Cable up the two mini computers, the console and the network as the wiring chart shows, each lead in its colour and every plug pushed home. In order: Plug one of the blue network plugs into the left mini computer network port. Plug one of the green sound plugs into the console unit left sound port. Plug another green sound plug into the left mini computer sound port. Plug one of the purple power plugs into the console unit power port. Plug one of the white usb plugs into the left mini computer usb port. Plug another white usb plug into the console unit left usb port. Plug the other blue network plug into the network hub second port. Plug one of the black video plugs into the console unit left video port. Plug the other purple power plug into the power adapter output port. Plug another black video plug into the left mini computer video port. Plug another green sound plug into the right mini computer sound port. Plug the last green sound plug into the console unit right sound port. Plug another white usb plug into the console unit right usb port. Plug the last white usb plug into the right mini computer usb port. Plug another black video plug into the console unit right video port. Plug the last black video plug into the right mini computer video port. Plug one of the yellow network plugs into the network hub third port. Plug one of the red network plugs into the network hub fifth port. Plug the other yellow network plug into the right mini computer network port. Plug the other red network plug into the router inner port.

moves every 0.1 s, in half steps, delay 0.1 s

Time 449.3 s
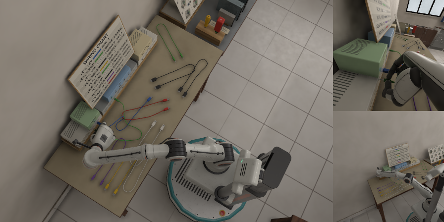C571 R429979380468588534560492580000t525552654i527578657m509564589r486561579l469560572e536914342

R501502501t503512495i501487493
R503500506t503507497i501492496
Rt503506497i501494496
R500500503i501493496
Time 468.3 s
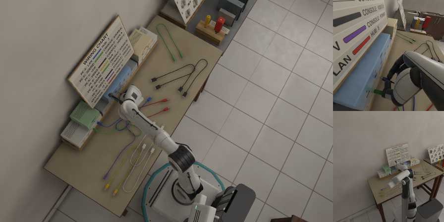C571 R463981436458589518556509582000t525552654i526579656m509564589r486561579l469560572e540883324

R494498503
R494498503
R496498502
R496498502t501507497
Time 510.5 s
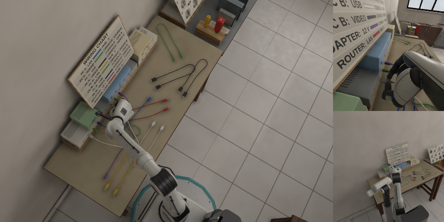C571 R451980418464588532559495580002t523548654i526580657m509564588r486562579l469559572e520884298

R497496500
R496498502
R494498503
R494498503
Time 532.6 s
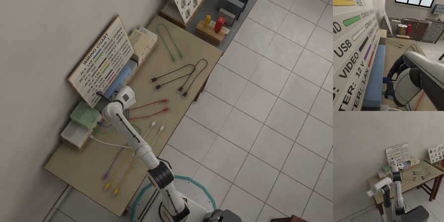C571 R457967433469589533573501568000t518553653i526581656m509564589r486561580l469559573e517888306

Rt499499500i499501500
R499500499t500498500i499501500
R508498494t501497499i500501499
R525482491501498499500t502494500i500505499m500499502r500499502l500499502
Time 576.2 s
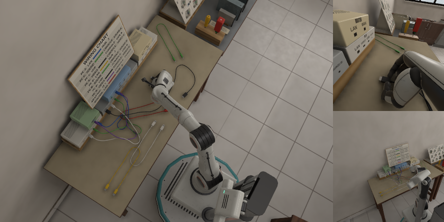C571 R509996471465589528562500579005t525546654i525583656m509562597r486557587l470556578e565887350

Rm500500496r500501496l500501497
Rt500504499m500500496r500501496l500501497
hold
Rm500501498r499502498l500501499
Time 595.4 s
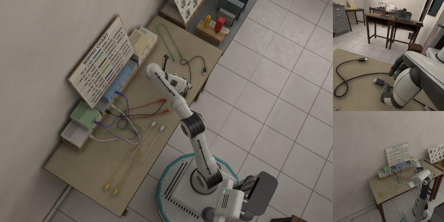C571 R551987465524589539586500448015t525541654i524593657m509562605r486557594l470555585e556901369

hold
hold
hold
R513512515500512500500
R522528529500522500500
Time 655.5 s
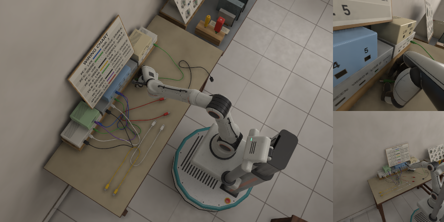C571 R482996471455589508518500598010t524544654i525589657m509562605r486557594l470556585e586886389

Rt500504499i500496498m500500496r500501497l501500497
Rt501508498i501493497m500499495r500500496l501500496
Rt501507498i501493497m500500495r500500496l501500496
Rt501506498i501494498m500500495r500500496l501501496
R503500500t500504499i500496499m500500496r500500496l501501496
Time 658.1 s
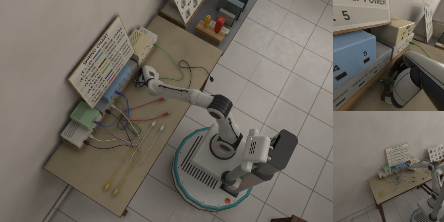C571 R484993470455589508518500598010t524544655i525589657m509562604r486557593l470555584e588885387

R524478495t500501499l500500501
R511490497m500500501
R503498500
Rl501500500
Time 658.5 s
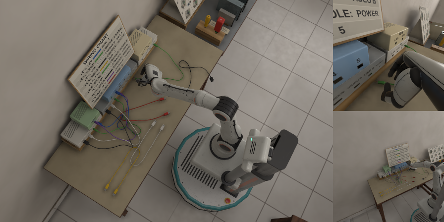C571 R488988469455589508518500598009t524545654i525588657m509561605r486557593l469555584e594883385

hold
R489510503
R472526509500504500500
R472536509
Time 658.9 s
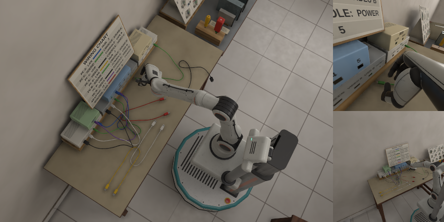C571 R487989470455589508518500598009t524545654i525588657m509561605r486557593l470555584e592883385

R485538505
R497524503500500500500
R503508500
hold
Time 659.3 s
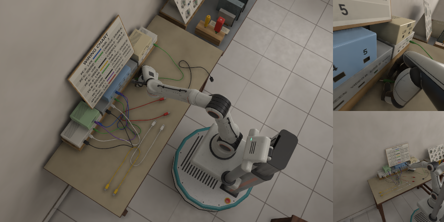C571 R483996471456589509520500598008t524545654i525588656m509561605r486557593l470555584e586886389

Rt500500501
hold
R501502499t500504501i500496501
Rt500505500
Ri500495500
Rt499503500i500495500
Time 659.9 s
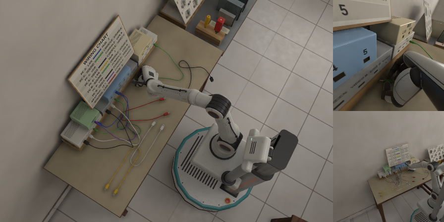C571 R483996471456589509520500598004t525548655i525585657m509561605r486557593l470555584e586886389

Ri500495500
Rt499503500i500495500
Rt500503500i501495500
Rt499500500i500499500
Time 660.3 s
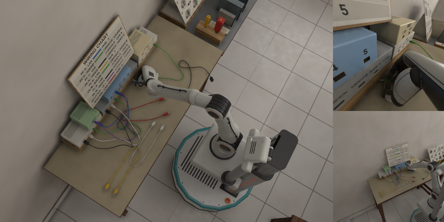C571 R483996471456589509520500598000t525550655i526580657m509561605r486557593l470555584e586886389

Rt500503498i501497498m500500498r500500498l500500498
Rt500506497i501494496m500500495r500500496l501500496
Rt500508497i501493496r500500496
Rt500509497i501492496m500500495r500500496l501501496
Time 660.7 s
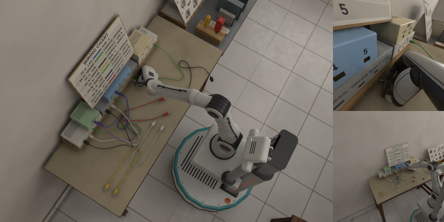C571 R483996471456589509520501598000t525551654i526578656m509562602r486557591l470556582e586886389

Rm500500496r500500496l501501496
Rm500500496r500501496
Rm500500496r500501496l500501497
Rm500500496r499501496l500501497
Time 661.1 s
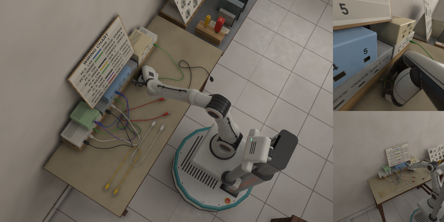C571 R483996471456589509520501598000t525552654i526578656m509562596r486557586l470557578e586886389

Rm500500496r499501496l500501497
Rm500501496l500501497
Rr500502498l500501498
Rm500502498
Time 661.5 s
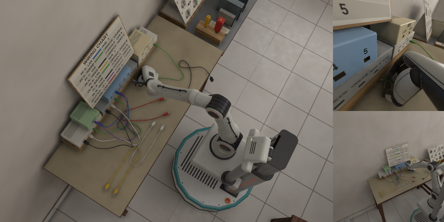C571 R483996471456589509520500598000t525552654i526578656m510562591r486558581l469558574e586886389

Rr500502499l500501499
R513492495t501513494i503488493r499502499
R525478488t501514494i503487493
R535450480501504501500t501511495i502489494
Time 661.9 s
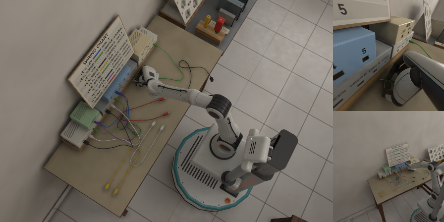C571 R484996470456589509520500598000t525552654i527578656m510564589r486561580l469560572e586886388

R539428479500510500500t500506497i500493496m500500499r500501499
R539420482499518499500
R535424486499526499500t501508497i501491496
R534448488499532499500t501510496i502490495m500500501
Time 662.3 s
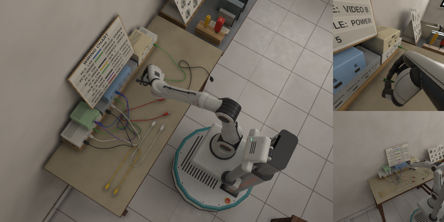C571 R492981467456589514530500595000t525552654i527578656m510564588r486561579l469560572e597882382

R534476488499534499500t501512495i502488494
R529502492500534497500t501513494i502487493
R523516496501534499500t501514493i502486492
R502524507500526500500
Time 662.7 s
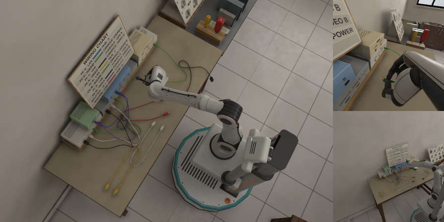C571 R499976466461589524553500585000t525552654i527578657m510564589r486561579l469560572e598881380

R475524518499512499500
R474516516
hold
R501498501
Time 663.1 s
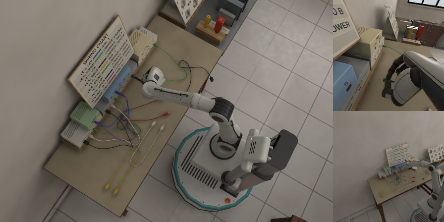C571 R495981469464589527560500580000t526553654i528578657m510564589r486561579l469560572e589884383

Rt501509496i500491495m500500499
Rt500506498i499494497
R494498503500504500500
R483496506501508501500t501506497
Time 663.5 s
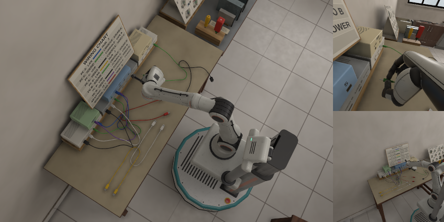C571 R495981469464589527560500580000t525552655i527578657m510564588r486561579l469560572e589884383

R475498512501508501500
R472498515500506500500t501507496i501493496
R474498516500504500500t501509496i501492495m500500501
R476496513t501511495i502490494
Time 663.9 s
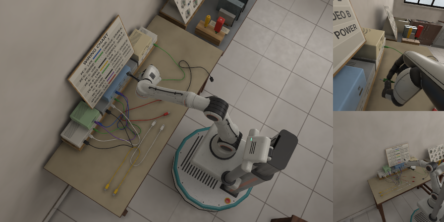C571 R490981472466589530564500576000t525552654i526578657m510564588r486561579l469560572e583887386

R485498510t501512495i502489494
R492498506t501510496i502491495
Rt501508496i501492496m500500499
Rt501506497i501494497
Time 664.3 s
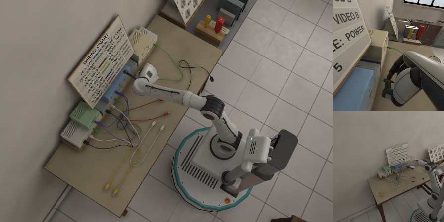C571 R486981474466589530565499576000t525552655i526578657m510564589r486561579l469560572e579889388

hold
hold
R499496501
R497496503
R497496503
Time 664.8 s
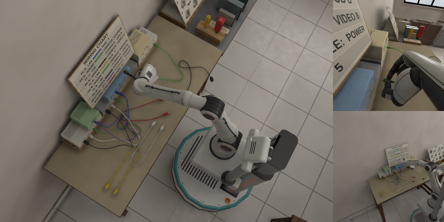C571 R486980474465589530565499576000t525552654i526578657m510564588r486561579l469560572e579889388

R497498503
R494498503
R494500503
hold
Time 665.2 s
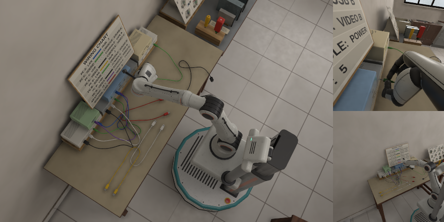C571 R485980474466589530565499576000t525552654i526578657m510564588r486561579l469560572e578890388

Rt501508497i501492496m500500501
Rt501509496i502491495
Rt501511495i502490494
Rt502512494i503488493
Rt502514493i503487492
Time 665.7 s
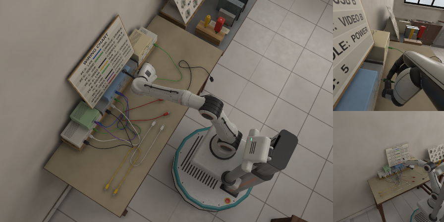C571 R484980475465589530565499576000t525552654i526578657m510564589r486561579l469560572e578890388

R500498503t502517491i503484490
R495498506500498503500t504525486i504476484r500500501l501500501
R490498507502498504500t504526485
R490498507503500503500t505527485i506474483r499500500
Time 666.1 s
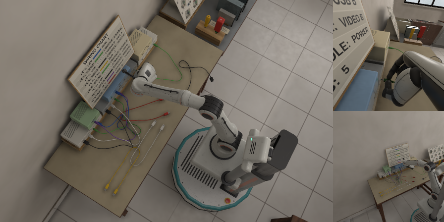C571 R484980475465589530564500577000t524553654i526578657m510564589r486561579l469560572e578890388

R492500506503502503500
R490500507502504504500r500500499l500500499
R490500507500506503500
R490500507501506501500
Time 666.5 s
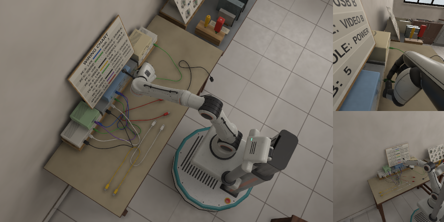C571 R483980476463587532565500576000t523553654i526578657m510564589r485561580l469560572e577890389

R489500509500506500500
R489500509500508500500
R490502507500508500500
R493502507500506500500
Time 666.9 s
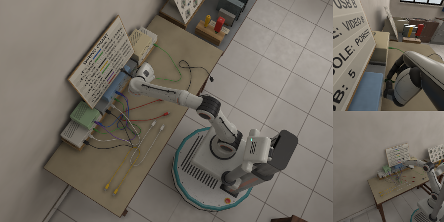C571 R481980476464587534569500572000t521553654i526578657m510564589r486561579l468560572e574892389

R492502509500504500500
R490502510500504500500
R490502510499504501500
R490502510499504501500
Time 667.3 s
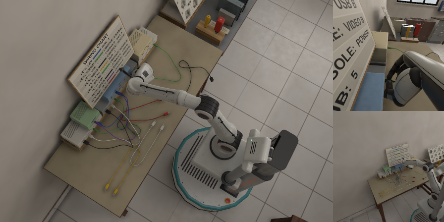C571 R481980476465587535572500570000t520553653i526578657m510564589r486561579l468560572e573893390

hold
Rt509525486i506473481
hold
hold
R500502503t505513494i503486492
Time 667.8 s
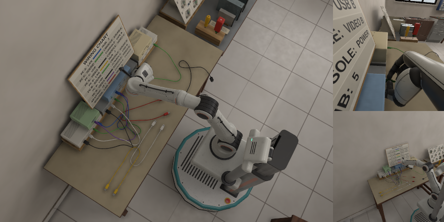C571 R481980477465587535573501569000t519554653i526578657m510564589r486561579l468560572e572893390

Rt501500500i500499500
Rt499499500i499501500
Rt500498500i499502500
R503502500t500498500i499502500
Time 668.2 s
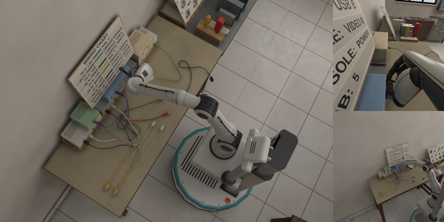C571 R481980477465587535573501569000t519553653i526580658m510564589r486561579l468560572e572893390

R511496494t500497500i499503500
R524478487t502493501i499507499m500499506r500498505l501498504
R539456476500500497500t504495501m499499508
R557446466498500496500t504498501i500503499m499500508r500496506l501497508
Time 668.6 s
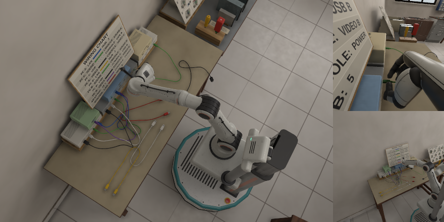C571 R484977475466587536573501569006t520547654i525585657m510563593r486559582l469558574e574892389

R572446458497500497500t503499501i500501500m500500508r500498507l500499505
R578452455496500496500t501496501i499504500m500499507r500499506l500499503
R578456455t501496500m500499505r500501505l501500502
R565466463497502494500m500500503r500500503l501500502
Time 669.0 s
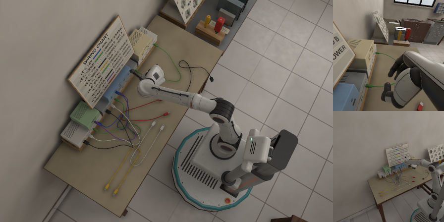C571 R499966466467588534572500569011t524544655i525590657m509562603r486557590l469556580e589884382

R549474472497502494500m500500502r500500503l501500502
R526486484l500500502
Rl500500502
hold
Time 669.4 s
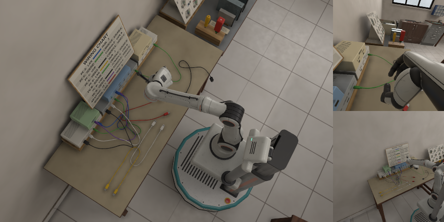C571 R508962461469589533573500569013t524542654i524592657m509562605r486557594l469556583e600880377

Rl501499501
B500501500
B498508500
B495522500
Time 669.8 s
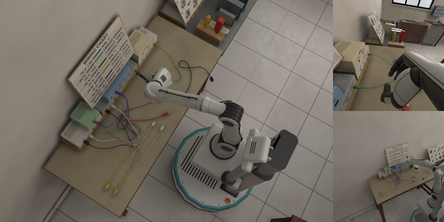C571 R508962461470589533573500568013t524542654i524592657m509562605r486557594l470555584e599881377

R501498496 B492537500
B490547500
B489553500
B489555500
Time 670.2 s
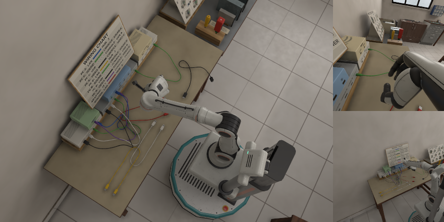C571 R502962444470590533573500568013t524542654i524592657m509562605r486557594l470555584e595881364

B489551500
B491542500
B494529500
B497514500
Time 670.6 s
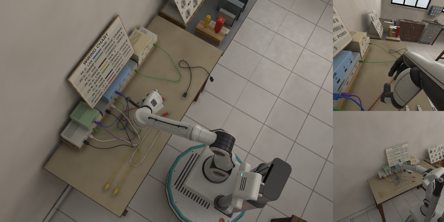C571 R495962424470589533573499568013t524542654i524592657m509562605r486557594l470555584e587881343

hold
hold
hold
hold
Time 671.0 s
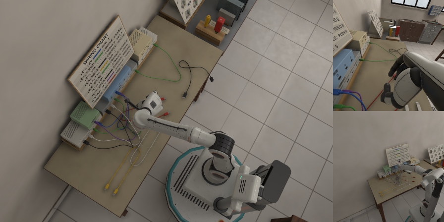C571 R494962423470589533573499568013t524542654i524592657m509562605r486557594l470555584e586881339

R505506489500516500500
R509516476500532500500
R509520470500536500500
R508520471500538500500
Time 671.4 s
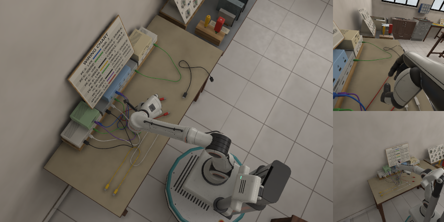C571 R496964419475589537582499557013t524542654i524592657m509562605r486557594l470555584e582882340

R509518470500538500500
R509518470500538500500
R510514471500538500500
R509514473499540499500
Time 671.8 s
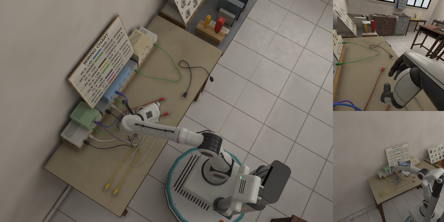C571 R498968413486589544595500531013t524542654i524592657m509562605r486557594l470555584e573884342

R508514471497538500500
R508514471499538501500
R510512471500538500500
R510512471499538499500
